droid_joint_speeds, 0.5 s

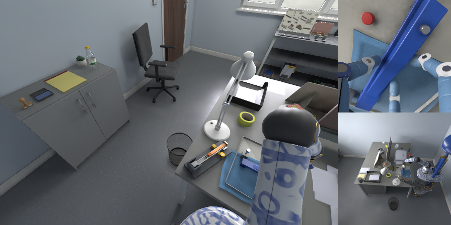R joints -21 47 -44 107 44 46 136, 501 -98 52, -1 -1 -100, -100 5 1, 49, tips 0 -32 147, 28 16 146, -28 16 146. Torso joints 478. Base. Head 31 46. Camera 9 193 764, 59 36 -72, 52 -85 0

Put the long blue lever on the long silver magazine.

[0.00, 0.00, 0.00, 0.00, 0.00, 0.00, 0.00, 0.79, 0.000, 0.020, -0.002, -0.019, -0.010, -0.002, 0.017, -0.011, -0.002, 0.000, 0.000, 0.000, 0.000, 0.00, 0.00]
